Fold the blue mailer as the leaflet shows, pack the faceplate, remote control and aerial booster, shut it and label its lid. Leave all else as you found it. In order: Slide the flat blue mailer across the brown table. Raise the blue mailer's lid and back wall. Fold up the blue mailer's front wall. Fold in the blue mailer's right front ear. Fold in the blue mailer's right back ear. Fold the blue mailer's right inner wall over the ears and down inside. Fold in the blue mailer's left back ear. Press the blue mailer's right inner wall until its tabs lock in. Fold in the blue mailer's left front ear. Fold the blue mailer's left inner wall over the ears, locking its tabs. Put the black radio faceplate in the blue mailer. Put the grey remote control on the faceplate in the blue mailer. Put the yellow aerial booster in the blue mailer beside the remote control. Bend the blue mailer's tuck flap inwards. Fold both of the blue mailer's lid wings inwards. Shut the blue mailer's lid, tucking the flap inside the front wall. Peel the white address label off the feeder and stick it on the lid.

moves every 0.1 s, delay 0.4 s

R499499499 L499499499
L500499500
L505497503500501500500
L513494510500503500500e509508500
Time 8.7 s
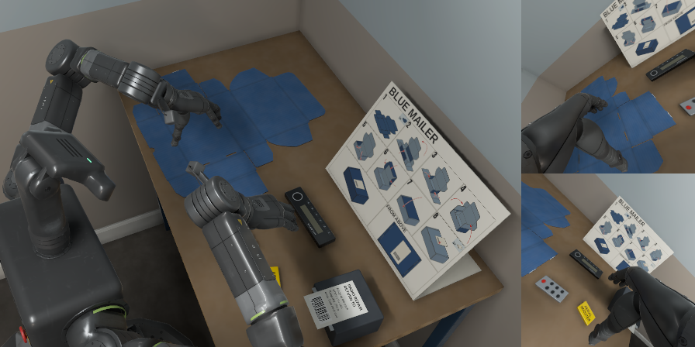C551 R502722386500600500584500554096t515488623i521606624m504606625r487607622l472604602e513694303 L463726458500600500416500445096t515512623i521394624m504394625r487393622l472396602e386704494

L521493517500505500500e514514501
L528494526500507500500e518519501
L532496534500508501500e521522500
L532505540500508502500e522529500
L530511545499507502500e522530498
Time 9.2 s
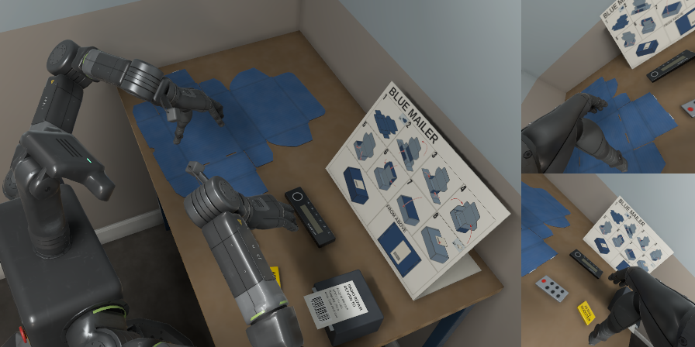C551 R502722386500600500584500554096t515488623i521606624m504606625r487607622l472604602e514694303 L466725460500600500415500447096t515512623i521394624m504394625r487393622l472396602e387704494

L525519547499506503500e517531498
L518526545499506504500e516531497
L512530539499505505500e513529496
L507528531498504505500e510523496
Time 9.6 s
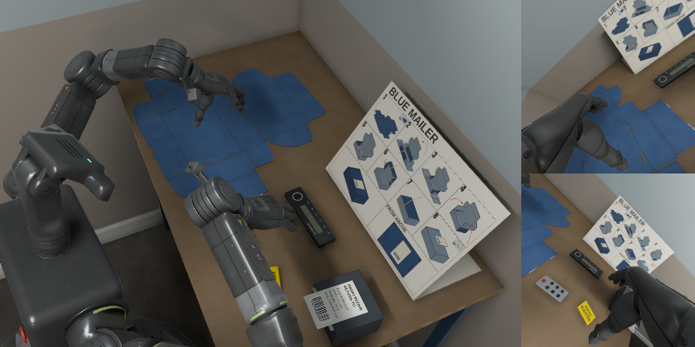C551 R502722386500600500584500554096t515488623i521606624m504606625r487607622l472604602e513694303 L478724473498600499410498456096t515512623i521394624m504394625r487393622l472396602e395714494

L504521521e506516497
L501511511500501501500e504510498
Le501503499
L499499499
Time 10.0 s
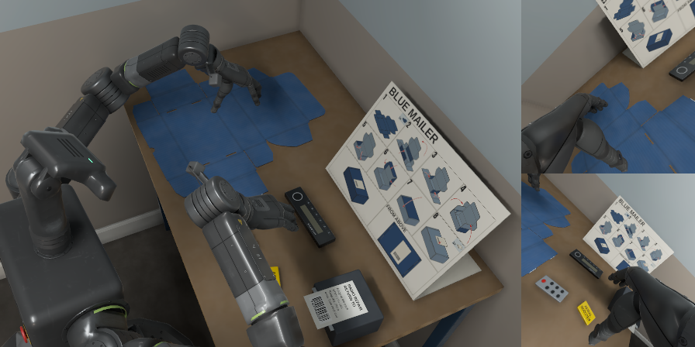C551 R502722386500600500584500554096t515488623i521606624m504606625r487607622l472604602e513694303 L486734492492600497407491464096t515512623i521394624m504394625r487393622l472396602e402726493

hold
hold
hold
hold
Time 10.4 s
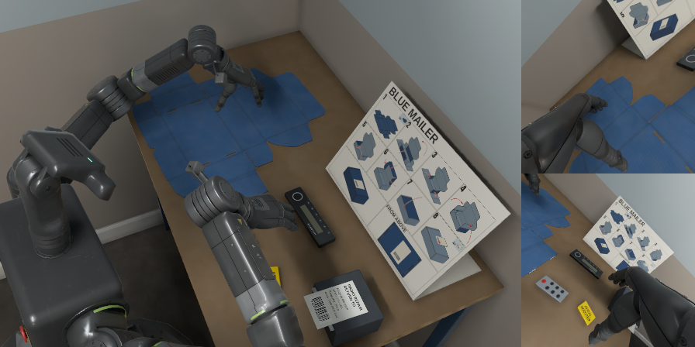C551 R502722386500600500584500554096t515488623i521606624m504606625r487607622l472604602e513694303 L487740498489599496407488466096t515512623i521394624m504394625r487393622l472396602e403730492

L499498499
L499497498
hold
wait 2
B501503500
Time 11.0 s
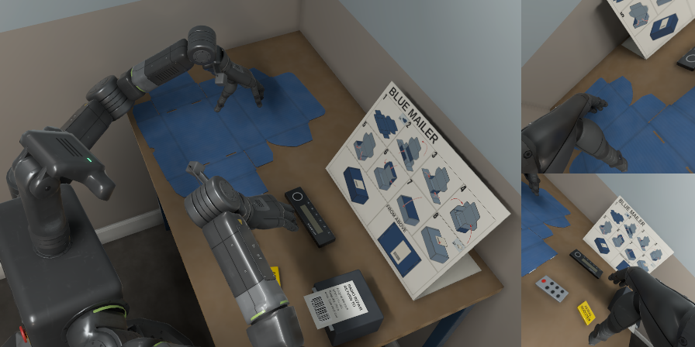C551 R502722386500600500584500554096t515488623i521606624m504606625r487607622l472604602e513694303 L487740498489599496407488466096t515512623i521394624m504394625r487393622l472396602e403730492

B502514500
B504528500
L497500504 B505535501
B505530501
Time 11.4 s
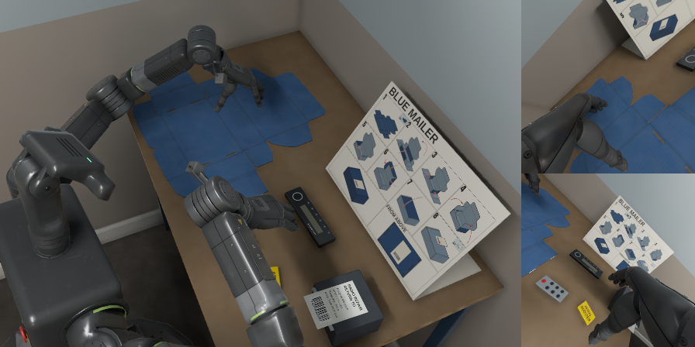C551 R502722386500600500584500554096t515488623i521606624m504606625r487607622l472604602e513694303 L487740497489599496407488466096t515512623i521394624m504394625r487393622l472396602e403730492

B503517501
B499513505
B494519512
B491528517
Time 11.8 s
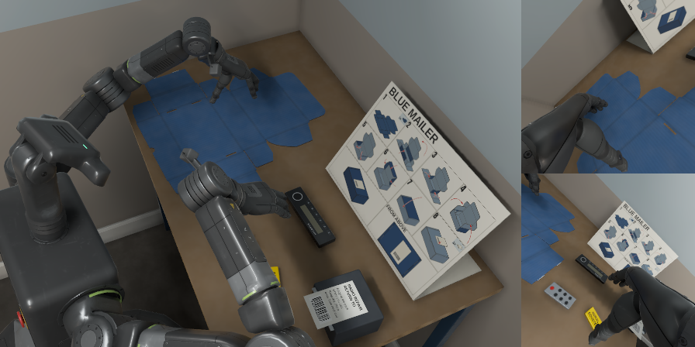C551 R498722397500600500584500555096t515488623i521606624m504606625r487607622l472604602e510694312 L482740508489599496407488466096t515512623i521394624m504394625r487393622l472396602e399730500

B492528517
B496518510
hold
hold
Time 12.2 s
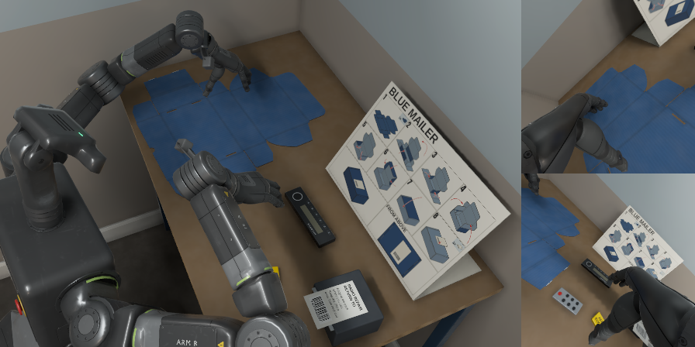C551 R494723402499600501583500556096t515488623i521606624m504606625r487607622l472604602e506694319 L476739513488599497407488464096t515512623i521394624m504394625r487393622l472396602e394730507

B500500500
B499502502
B499504503
B498506503
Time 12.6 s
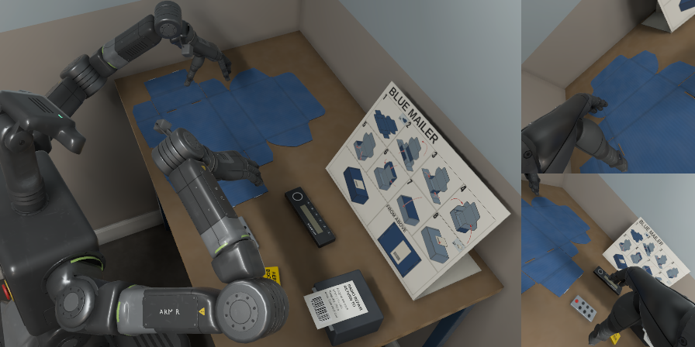C551 R487722412500600499581500558096t515488623i521606624m504606625r487607622l472604602e502694328 L466740522489599495408488462096t515512623i521394624m504394625r487393622l472396602e384730512

B498507503
B498507504
B499507504
B498508505
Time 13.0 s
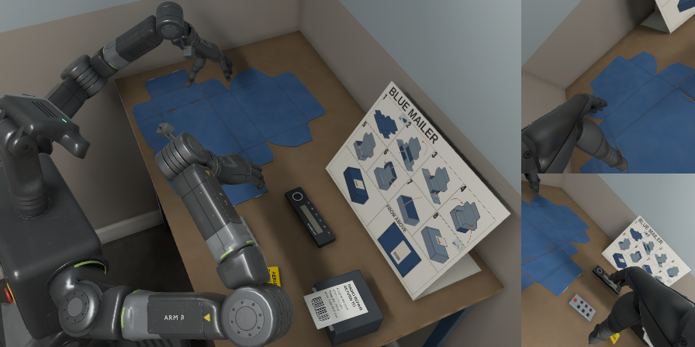C551 R486722412500600500581500559096t515488623i521606624m504606625r487607622l472604602e501694329 L464740523489599495409488461096t515512623i521394624m504394625r487393622l472396602e382730513

L499499499 B498509505
B497509506
B498510505
B497510506
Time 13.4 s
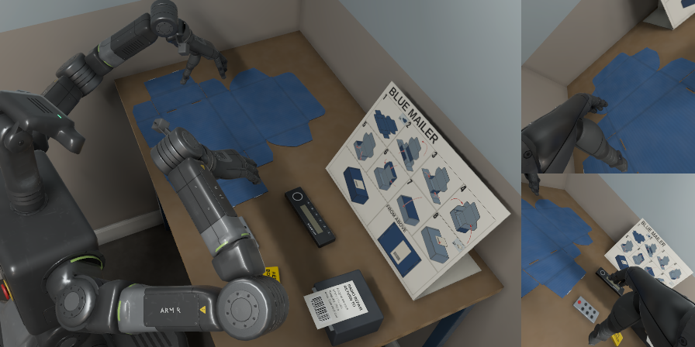C551 R483722415500600500580500560096t515488623i521606624m504606625r487607622l472604602e500694333 L461740525489599495409488460096t515512623i521394624m504394625r487393622l472396602e378730514

B497511506
B497511506
B498511506
B498511506
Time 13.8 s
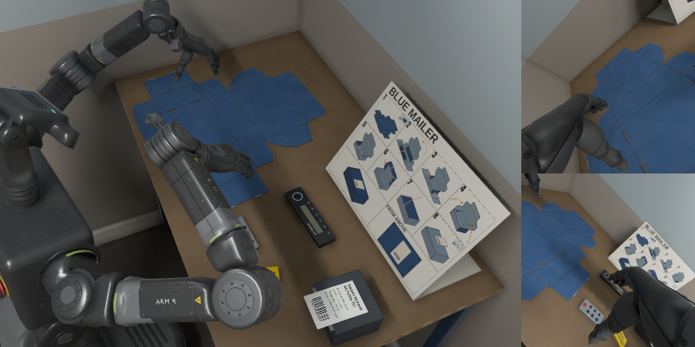C551 R479722420500600500579500561096t515488623i521606624m504606625r487607622l472604602e497694338 L454740530489599495410488459096t515512623i521394624m504394625r487393622l472396602e372730518

B497511507
B497511506
B497510506
B497510506
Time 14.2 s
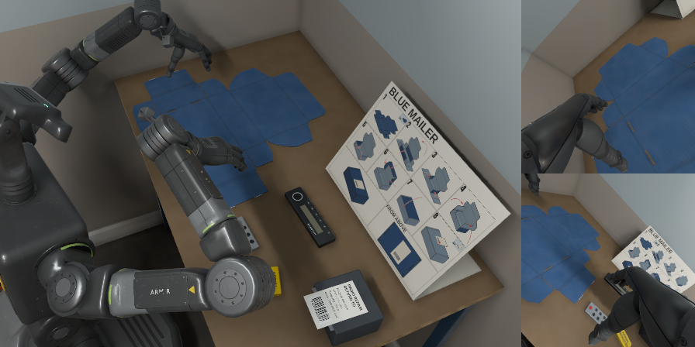C551 R475722424500600500578500562096t515488623i521606624m504606625r487607622l472604602e495694342 L449740534489599495410488457096t515512623i521394624m504394625r487393622l472396602e367730520

B497510506
B498510506
B498510506
B498509505
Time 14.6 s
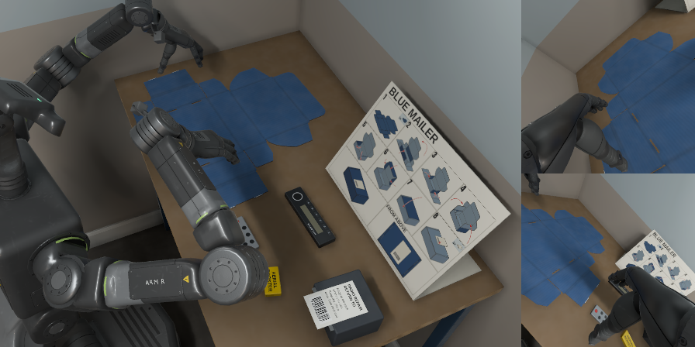C551 R470722429500600500577500564096t515488623i521606624m504606625r487607622l472604602e491694348 L442740538489599495411488456096t515512623i521394624m504394625r487393622l472396602e360730523

B498508504
B498507504
B498507504
B498506504
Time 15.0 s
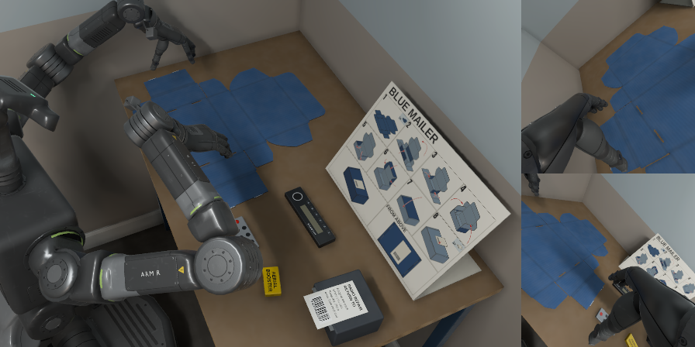C551 R467722433500600500576500565096t515488623i521606624m504606625r487607622l472604602e489694351 L437740541489599494412488454096t515512623i521394624m504394625r487393622l472396602e355730525

B499505503
B499504503
B499504502
hold
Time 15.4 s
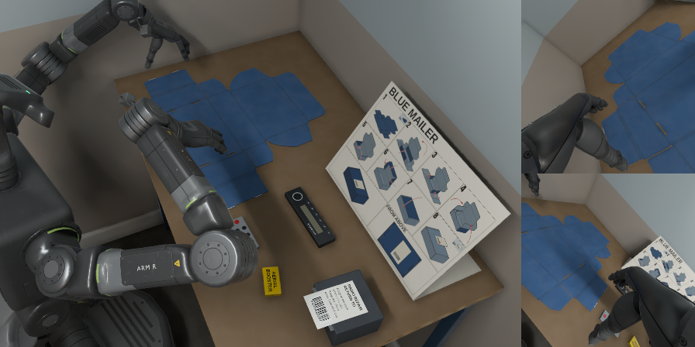C551 R464722436500600500575500566096t515488623i521606624m504606625r487607622l472604602e487694355 L433740544489599494412488453096t515512623i521394624m504394625r487393622l472396602e351730526

hold
hold
hold
hold
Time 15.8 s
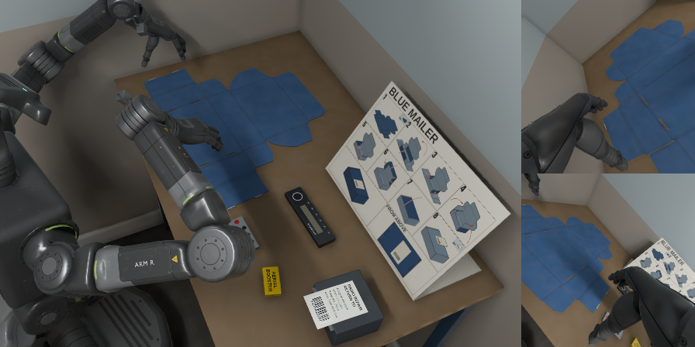C551 R462722438500600500575500566096t515488623i521606624m504606625r487607622l472604602e485694357 L430740545489599494413488453096t515512623i521394624m504394625r487393622l472396602e348730527

hold
hold
hold
hold
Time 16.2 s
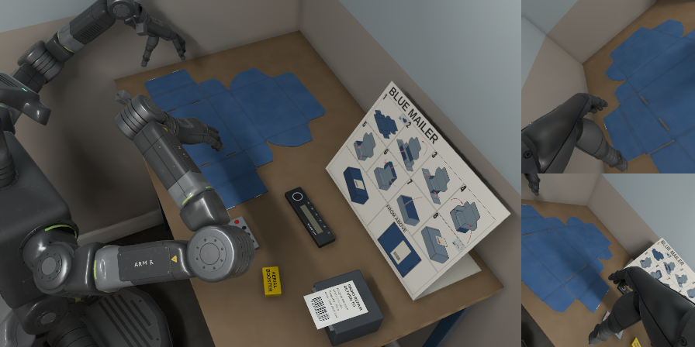C551 R462722438500600500575500566096t515488623i521606624m504606625r487607622l472604602e485694357 L430740545489599494413488453096t515512623i521394624m504394625r487393622l472396602e348730527

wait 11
Le509511497
Le516519495
Le519522493
Le519519492
Le520518491
Le520517490
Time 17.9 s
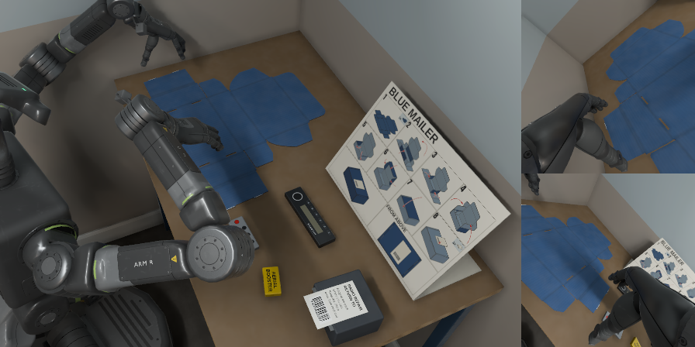C551 R462722438500600500575500566096t515488623i521606624m504606625r487607622l472604602e485694357 L430740545490599494413488453096t515512623i521394624m504394625r487393622l472396602e349731527

hold
Le508505496
hold
hold
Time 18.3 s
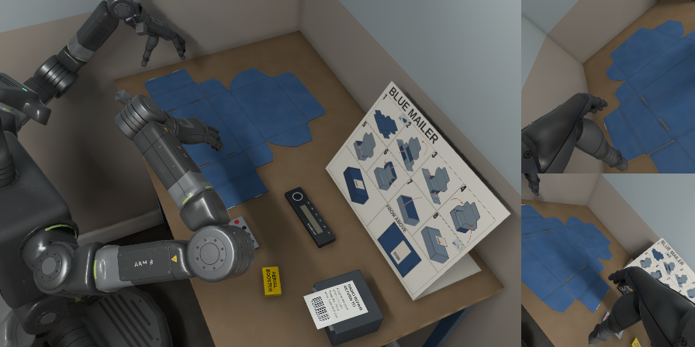C551 R462722438500600500575500566096t515488623i521606624m504606625r487607622l472604602e485694357 L430740545490599494413488453096t515512623i521394624m504394625r487393622l472396602e357740524

hold
hold
L499500499
R499500499
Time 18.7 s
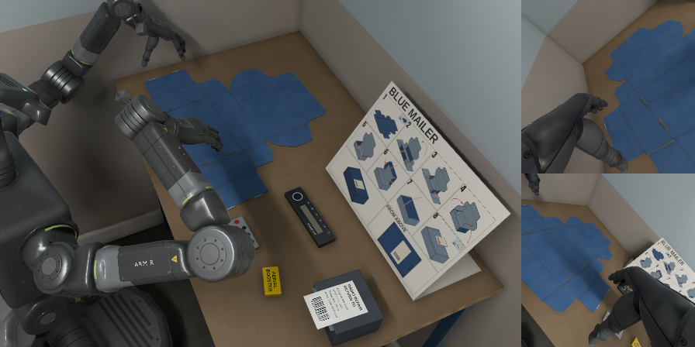C551 R462722438500600500575500566096t515488623i521606624m504606625r487607622l472604602e485694357 L430740545489599494413488453096t515512623i521394624m504394625r487393622l472396602e361743522

Re500497499 Le498497498
Re499495498 Le497495496
R500499499e499493497 Le495493495
Re499494497 L500501499e495494495
Re498492497 L500501500e494493495
Re498491497 Le494492495
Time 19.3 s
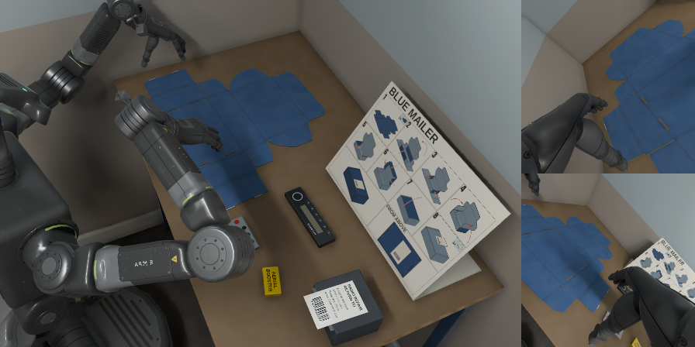C551 R462722438500600500575500566096t515488623i521606624m504606625r487607622l472604602e485694357 L430740545489599494413488453096t515512623i521394624m504394625r487393622l472396602e360743522

R499500500e498490497 Le493490494
Re498488497 Le493489493
Re498487496 Le492488492
Re498487496 Le492488492
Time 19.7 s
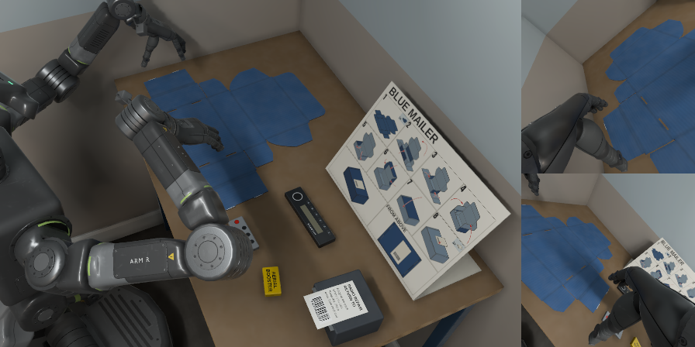C551 R462722438500600500575500566096t515488623i521606624m504606625r487607622l472604602e485690355 L430740545489599494413488453096t515512623i521394624m504394625r487393622l472396602e358740520

Re498487497 Le492487492
Re498487497 Le493487492
Re498487497 Le493486493
Re498487498 Le493487493
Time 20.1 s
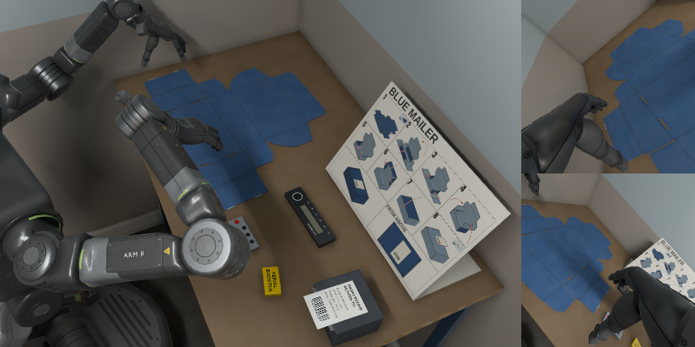C551 R462722438500600500575500566096t515488623i521606624m504606625r487607622l472604602e484684353 L430740545489599494413488453096t515512623i521394624m504394625r487393622l472396602e354734517

R499499499e499488498 Le494487493
Re499488499 L499499499e494487493
Re499488499 L499498499e494486493
Re499487499 Le494486493
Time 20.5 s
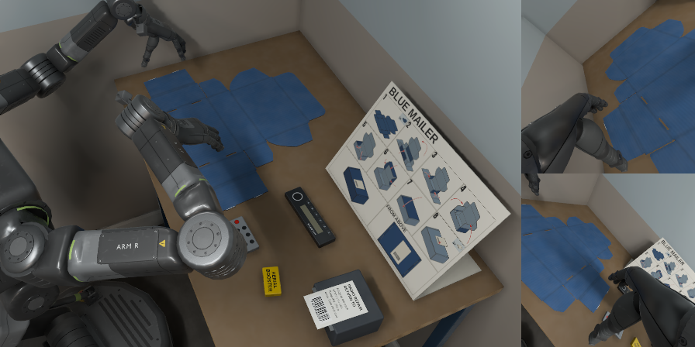C551 R462722438500600500575500566096t515488623i521606624m504606625r487607622l472604602e483679352 L430740545489599494413488453096t515512623i521394624m504394625r487393622l472396602e351728514

Re499487499 Le495485494
Re499487500 Le495485494
R499499499e499487500 Le496485494
Re500487501 Le496486494
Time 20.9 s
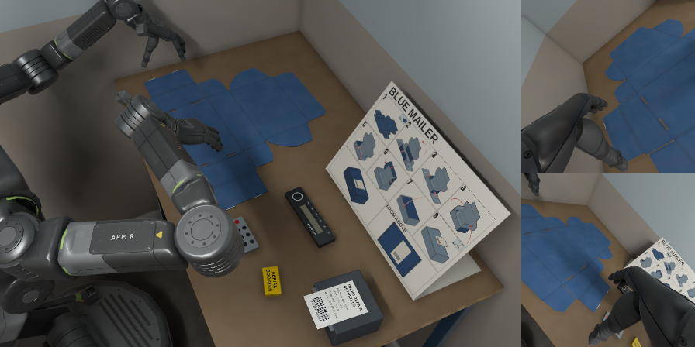C551 R462722438500600500575500566096t515488623i521606624m504606625r487607622l472604602e482675352 L430740545489599494413488453096t515512623i521394624m504394625r487393622l472396602e350724511

Re500489501 Le497488495
Re500491501 L499498499e498489496
R499498499e500493501 Le498491497
Re500494501 Le499492498
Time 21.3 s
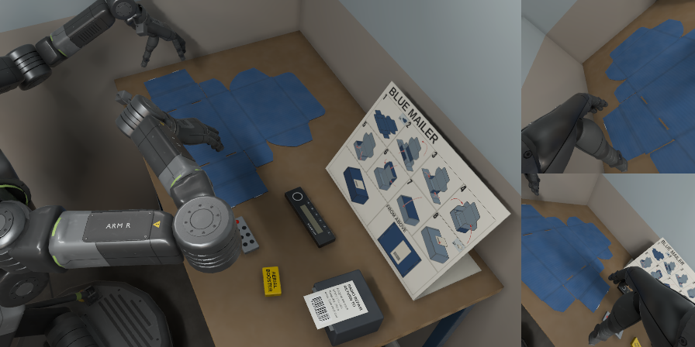C551 R462722438500600500575500566096t515488623i521606624m504606625r487607622l472604602e482670352 L430740545489599494413488453096t515512623i521394624m504394625r487393622l472396602e348718509

Re500496501 Le499494498
hold
Re500498500 Le500497499
hold
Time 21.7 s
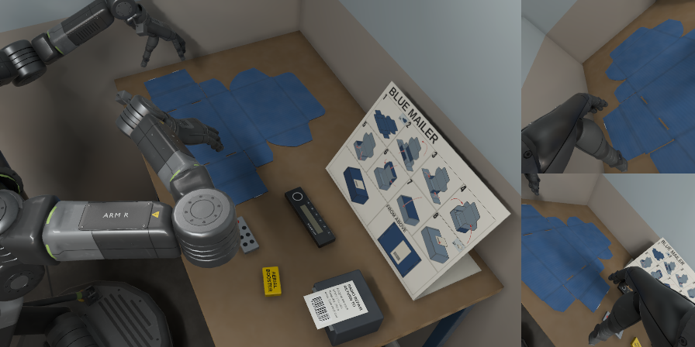C551 R462722438500600500575500566096t515488623i521606624m504606625r487607622l472604602e482666352 L430740545489599494413488453096t515512623i521394624m504394625r487393622l472396602e346714507

hold
hold
hold
hold
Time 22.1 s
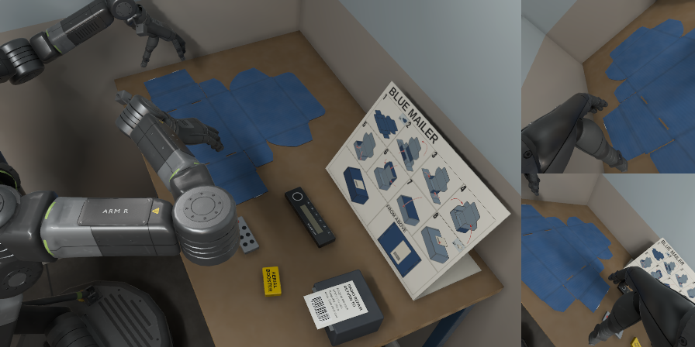C551 R462722438500600500575500566096t515488623i521606624m504606625r487607622l472604602e482664352 L430740545489599494413488453096t515512623i521394624m504394625r487393622l472396602e346712507

R500498500
R500497504501499499500
R499495510501497497500e501506508
R499493516502496496500e502513513
R499492522503495495500e501518515
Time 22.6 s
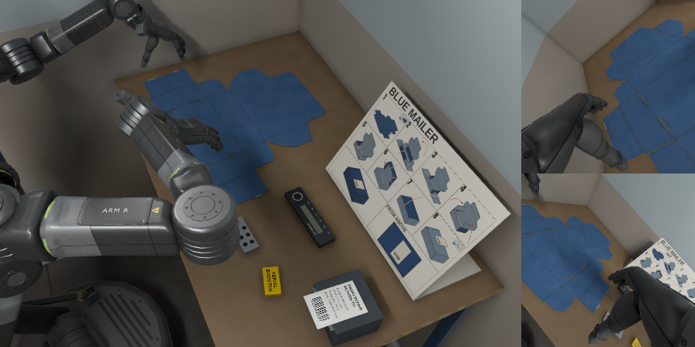C551 R462722438500600500575500566096t515488623i521606624m504606625r487607622l472604602e482664352 L430740545489599494413488453096t515512623i521394624m504394625r487393622l472396602e346712507

R499489527504494494500e500523519
R499488530505494494500e498530522
R500487531505495494500e496536524
R503486531506497495500e493540524
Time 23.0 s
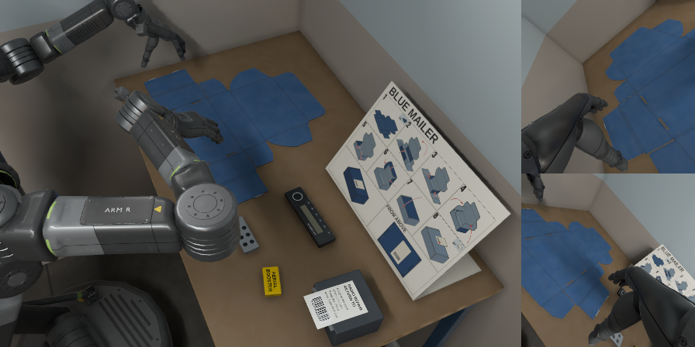C551 R462720443504600502572496569096t515488623i521606624m504606625r487607622l472604602e482667355 L430740545489599494413488453096t515512623i521394624m504394625r487393622l472396602e346712507

R505488528505499496500e490544524
R509491524505502497500e485547523
R513496518504504499500e481550521
R518503510502507502500e477551517
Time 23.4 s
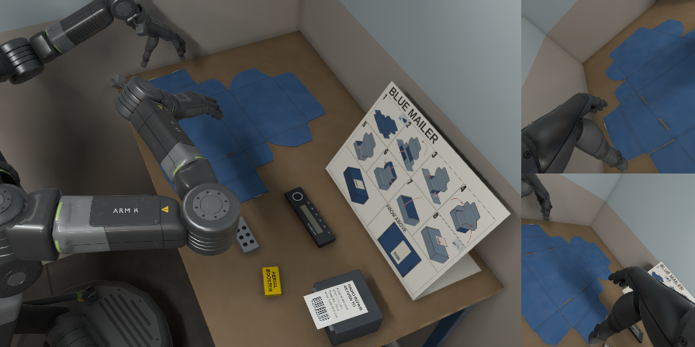C551 R463715457512599510565485574096t515488623i521606624m504606625r487607622l472604602e481682366 L430740545489599494413488453096t515512623i521394624m504394625r487393622l472396602e346712507

R521511502499509504500e474550514
R522518494497511506500e471547511
R522526488496511507500e469545508
R521532482494511509500e469541505
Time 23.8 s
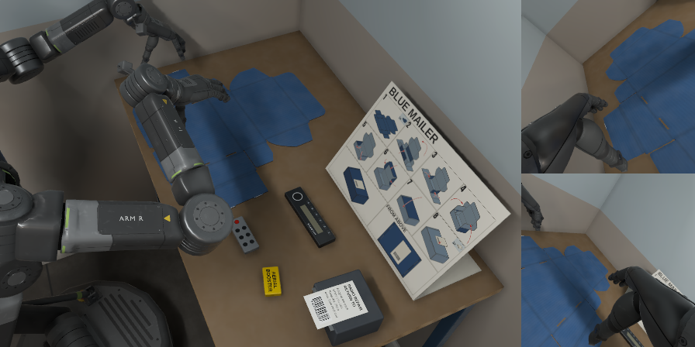C551 R467713465514598514568480571096t515488623i521606624m504606625r487607622l472604602e476696372 L430740545490599494413488453096t515512623i521394624m504394625r487393622l472396602e346712507

R518535479493510509500e470535503
R513534477493509509500e473528502
R508532478493508508500e476523501
R505526481494506507500e481517501
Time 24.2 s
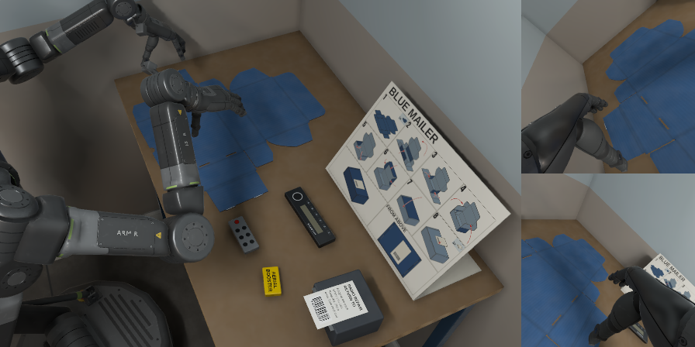C551 R477724461504600506580493559096t515488623i521606624m504606625r487607622l472604602e461720377 L430740545489599494413488453096t515512623i521394624m504394625r487393622l472396602e346712507

R502518486495504505500e487511501
R501510492e493505501
R500502497499501501500
R500499499
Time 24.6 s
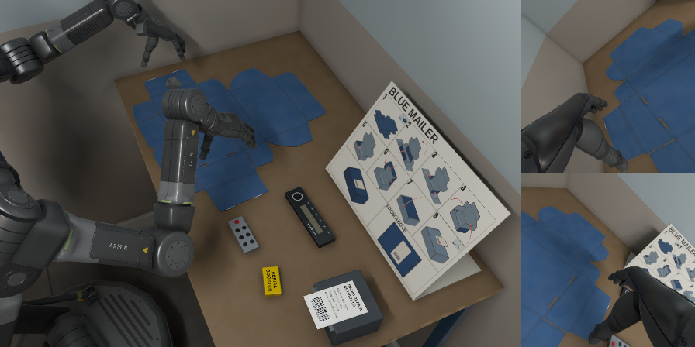C551 R480736454493600497586508551096t515488623i521606624m504606625r487607622l472604602e453728377 L430740545489599494413488453096t515512623i521394624m504394625r487393622l472396602e346712507

hold
hold
hold
hold
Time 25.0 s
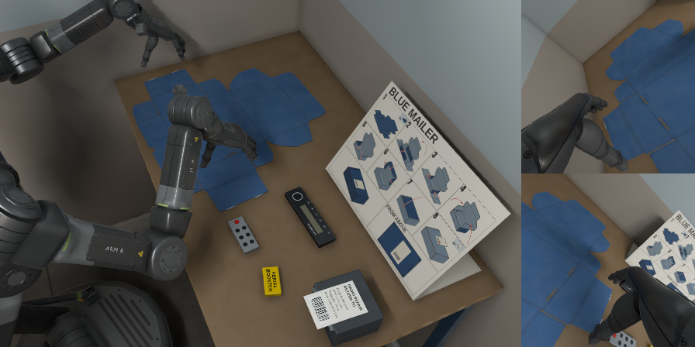C551 R481740451489599494587513548096t515488623i521606624m504606625r487607622l472604602e449731377 L430740545489599494413488453096t515512623i521394624m504394625r487393622l472396602e346712507

R500498498
hold
R499498498
R499498498
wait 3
Lt509495502i500496498m500499500
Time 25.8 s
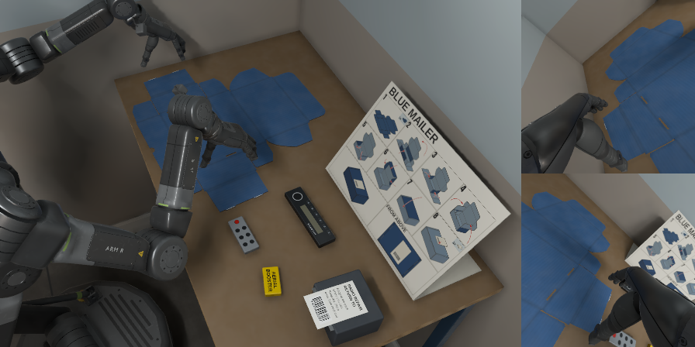C551 R481740451489599494587513548096t515488623i521606624m504606625r487607622l472604602e450731377 L430740545489599494413488453096t515512623i521394624m504394625r487393622l472396602e346712507

Lt540471500i502488494m500489498r500496499l500499500
Lt558440485i504472483m500473493r498485494l497496497
Lt547416465i505465474m500466486r497477489l493489491
Lt505414453i504472476m500472485r496474484l490483485
Lt482441465i502487487m500484489l491486487
Li501495494m501490491r498490492
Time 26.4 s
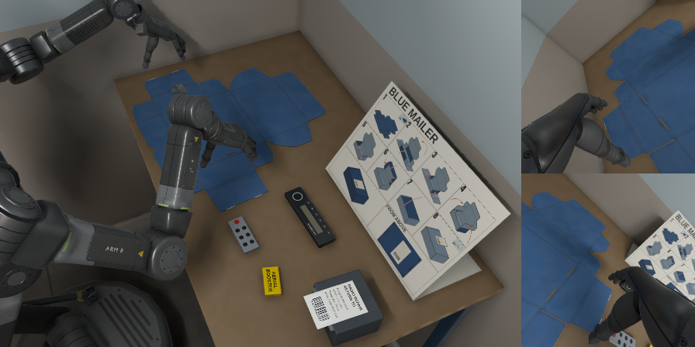C551 R481740451489599494587513548096t515488623i521606624m504606625r487607622l472604602e450731377 L430740545489599494413488453093t542496625i522389622m504387624r487391621l472396602e346712507

Lt489491495i501497496m501493493r499492491l497496495
Lt494497499
Rt509505502i500504498m500501500 Ll499496495
Rt540530500i501512494m500511498r500505499l500501499 Lr500498499
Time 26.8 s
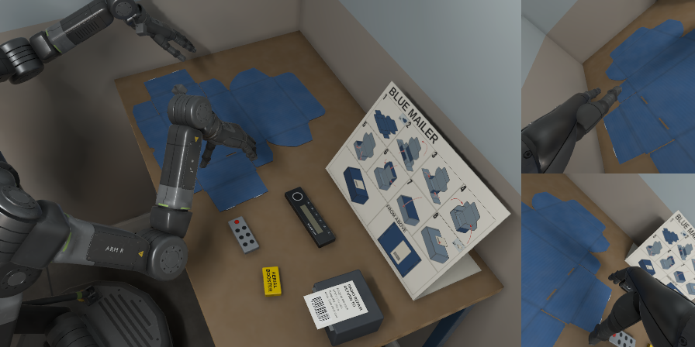C551 R481740451489599494587513548096t515488623i521606624m504606625r487607622l472604602e450731377 L430740545489599494413488453035t568407581i526360601m504354609r484364606l463383592e346712507

Rt558560485i504528483m500526493r498515494l497504497
Rt547583465i505535474m500534486r497523488l493512491 Lt500499499
Rt505586453i505528476m500528485r496526484l489517485
Rt482559465i502513487m501516488r497517488l491516485 Lr500499499
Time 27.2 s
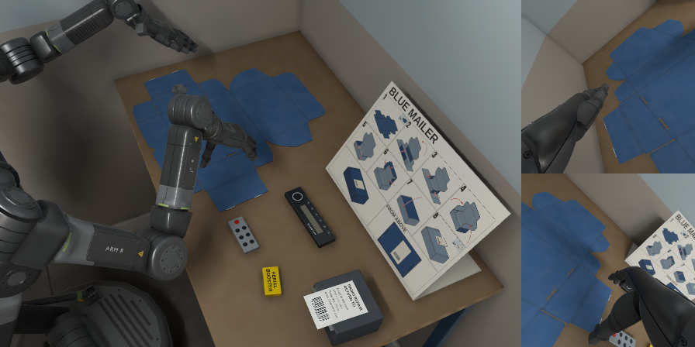C551 R481740451489599494587513548096t521491624i521606624m504607625r487607622l472604602e450731377 L430740545489599494413488453028t555397575i527360601m505347602r482356597l461381590e346712507

Ri501505494m501510491r498514488l495509490
Ri501503496m500507493r499508492 Lt501500500
Rt494503499 Lr500499499
R500506499l499501499 L500505498
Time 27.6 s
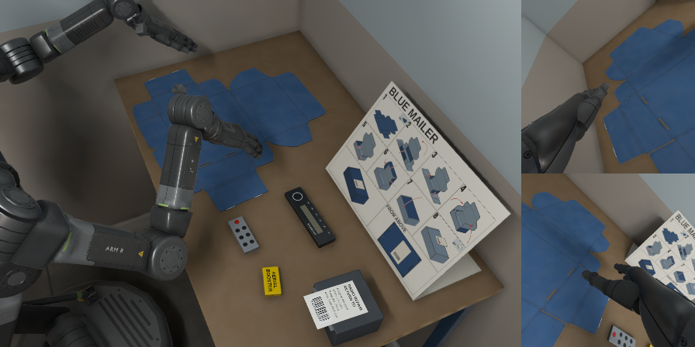C551 R481740451489599494587513548041t574586584i526639602m504644611r484635607l464616593e450731377 L430740545489599494413488453028t556396574i527360601m505347602r482355598l461380589e346712507

R502515500t498501500i500503496m500501499 L502514498t501500500
R503529501t500501499 L503528497t499500500
R504540502l500501498 L505539496t499500500
R504544501t501500499 L504543496t497499500
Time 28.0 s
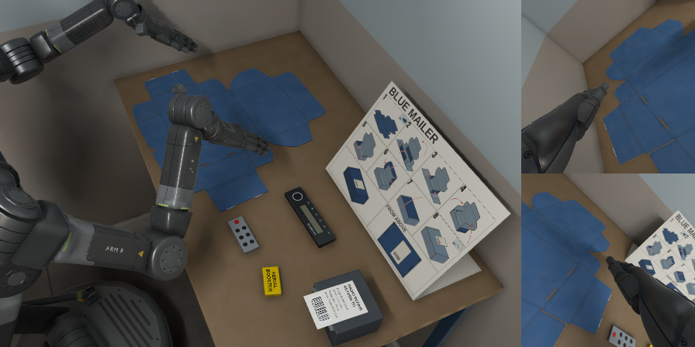C551 R481740451489599494587513548028t556603575i527640601m504652603r482645598l461623586e449732377 L430740545490599494413488453028t556396574i527360601m505347602r482353596l461380589e346712506

R503539500501501499500t499500500 L502539496t499500500
R501531500t501500500l500501499 L500531497
R498525499t499500500 L498524498t501500500
R497520498 L498519498
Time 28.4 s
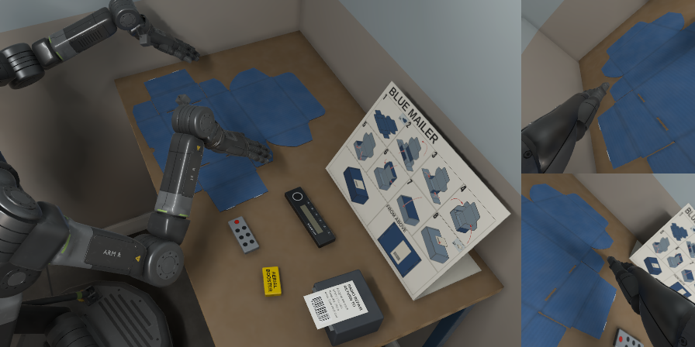C551 R482750451489599494587513548028t556604574i526640601m504653602r482645598l460623585e447734374 L431750545489599494413488453028t557397574i527360601m505347602r482353596l461380589e346715504

R497519498l499501498 L498518498
R498515498 L498515498
R499511498t501500500 L498510498
R499506499l500501499 L499505498m500500499
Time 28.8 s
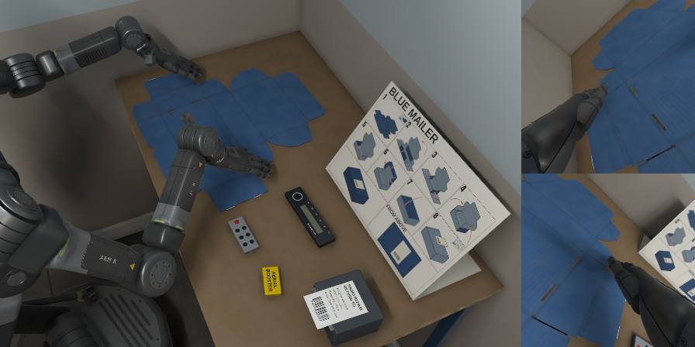C551 R482765452489599494587512547028t555604574i526640601m504653602r482645598l460623585e442738370 L432765544489599494413488453028t556396574i527360601m505347602r482353596l461380589e346720500

hold
Rm500499502l500502498 Li500497497m500501501
Rl500502498 Li500497496
Rm500498503 L499501499
